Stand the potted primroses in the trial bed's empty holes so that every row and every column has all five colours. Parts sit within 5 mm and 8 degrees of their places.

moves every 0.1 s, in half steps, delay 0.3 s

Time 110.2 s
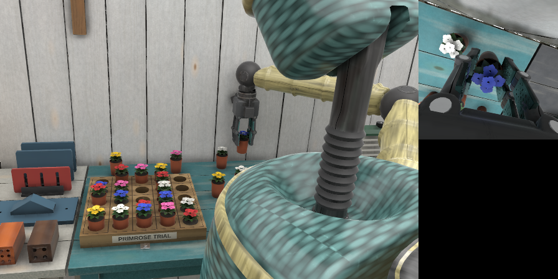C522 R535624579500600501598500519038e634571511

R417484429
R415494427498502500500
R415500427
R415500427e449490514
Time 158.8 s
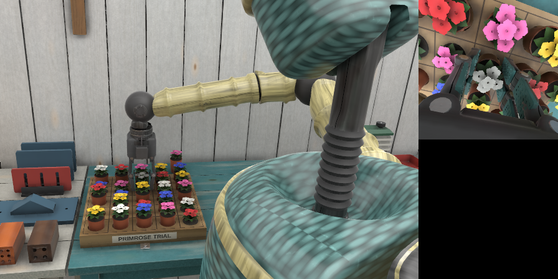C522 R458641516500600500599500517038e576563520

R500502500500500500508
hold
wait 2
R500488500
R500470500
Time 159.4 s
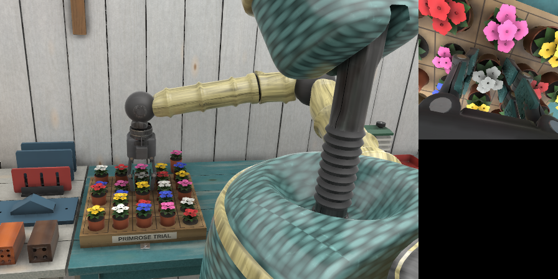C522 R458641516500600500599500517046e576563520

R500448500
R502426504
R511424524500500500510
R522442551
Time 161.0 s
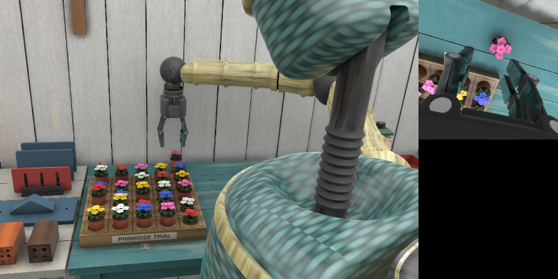C522 R478626564500600499598501518056e590564520

hold
hold
R500524498
R500550500500498498500
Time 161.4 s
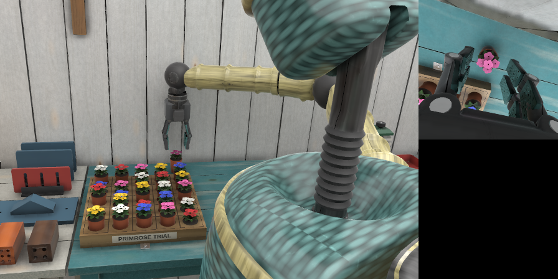C522 R480630567500600500598500518056e590565520

R500562500
R498558498500500500490
R500538498
R500516498
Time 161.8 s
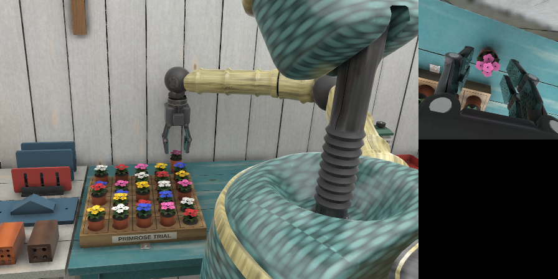C522 R480636567500600500598500519056e589568521

R500504498
hold
R500500500500500500489
hold
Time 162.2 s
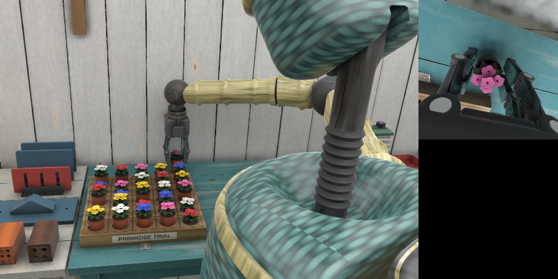C522 R480644567500600500598500518046e590571521

hold
hold
R498496498
R498478498
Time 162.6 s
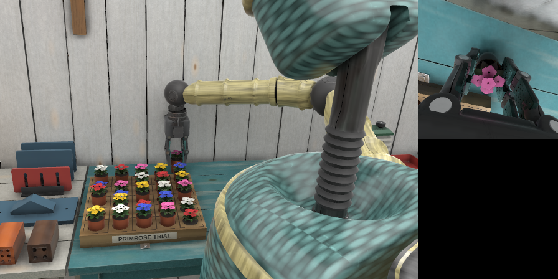C522 R480644567500600500598500518039e590571522

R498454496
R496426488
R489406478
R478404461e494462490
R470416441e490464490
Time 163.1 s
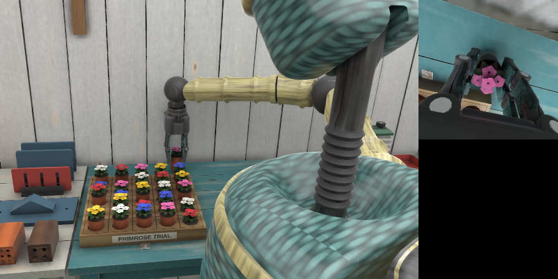C522 R480637567500600500598500518039e590567521

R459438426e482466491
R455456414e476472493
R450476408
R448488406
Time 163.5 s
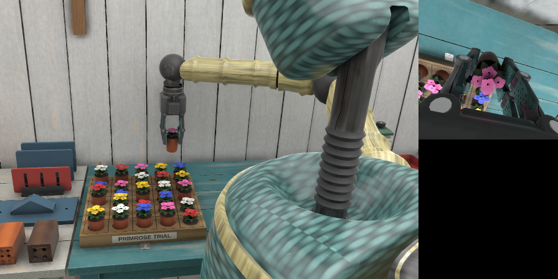C522 R474618557500600500598500518038e587558519

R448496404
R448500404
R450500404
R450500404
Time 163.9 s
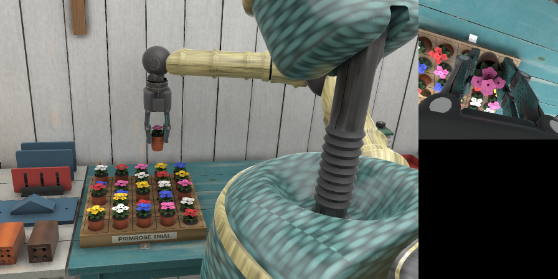C522 R462613534500600500598500518038e581554517

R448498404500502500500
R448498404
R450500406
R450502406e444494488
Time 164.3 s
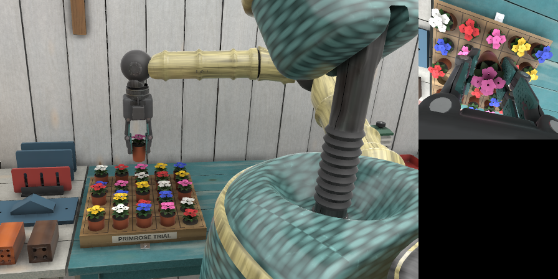C522 R452614515500600500598499518038e570550515

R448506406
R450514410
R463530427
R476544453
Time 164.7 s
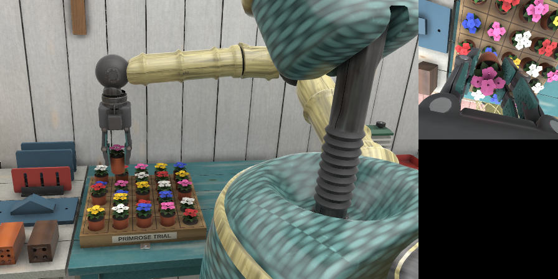C522 R441614495501600501598499518038e557547512

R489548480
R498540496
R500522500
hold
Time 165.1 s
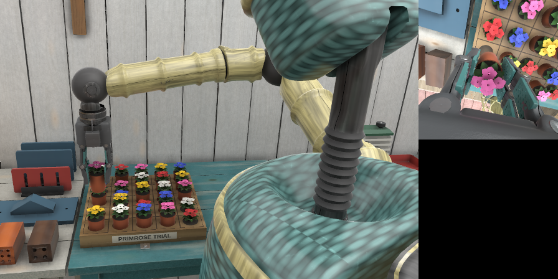C522 R434621481501600501598499518038e548549510

hold
R502520498
R502544496
R500546498
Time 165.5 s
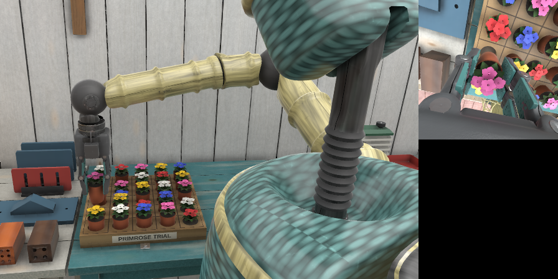C522 R434625481501600500598499518038e548551511

R500536500
R502528498
R500524498500500502500
R498524500
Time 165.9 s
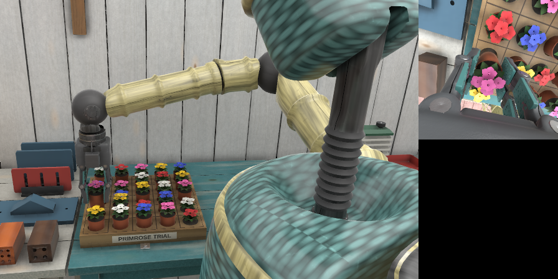C522 R434634481501600500598499518038e547554512

R500524500
R502516498
R500508498
R500502500
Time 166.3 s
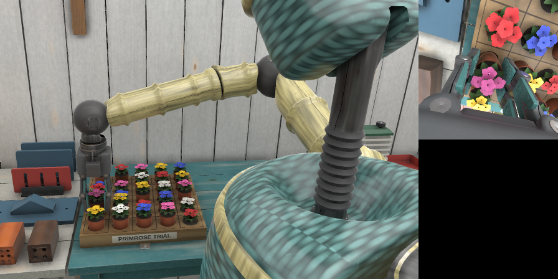C522 R434639481500600500598500518038e547557513

hold
hold
hold
R500500500500500500508
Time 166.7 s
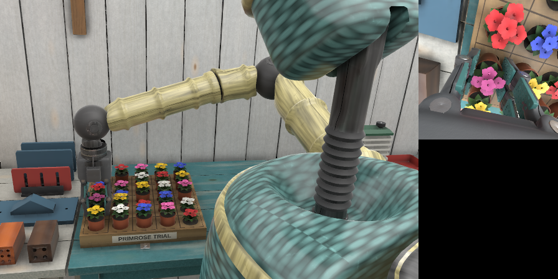C522 R434641480500600500598500518038e547558513

hold
hold
hold
R498492498
R500478500
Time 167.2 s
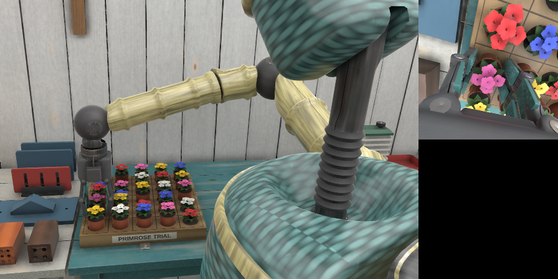C522 R434641481500600500598500518046e547558513

R500454500
R500430498
R500414498500500500540
R500408498500500498540
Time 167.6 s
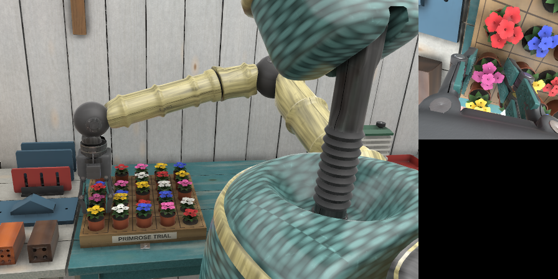C522 R434636481500600500598500518046e548555512

R500412500500500498540
R500418500500500500540
R500434498500500500521
R500456498
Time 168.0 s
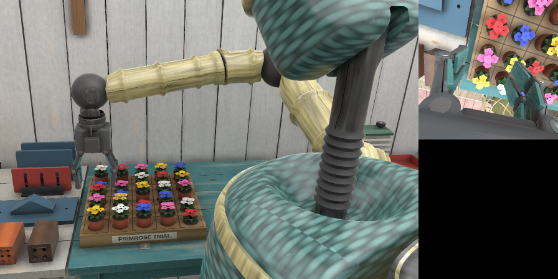C522 R434615481500600500598500517094e550546510

R498476500
hold
hold
hold
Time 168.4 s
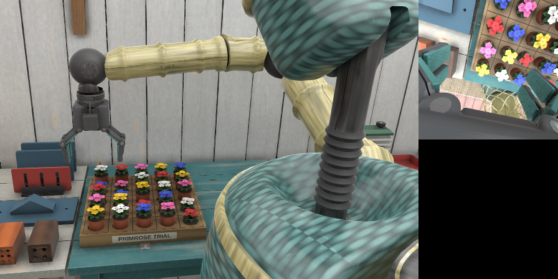C522 R434606480500600500598500518112e551542508

hold
hold
hold
hold
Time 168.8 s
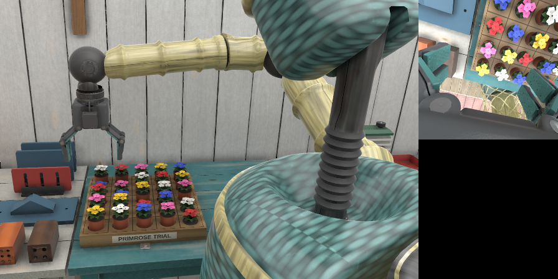C522 R434606480500600500598500518112e550542508

hold
hold
hold
hold
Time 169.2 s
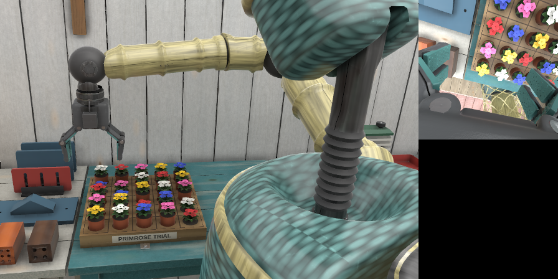C522 R434606480500600500598500518112e550542508

done
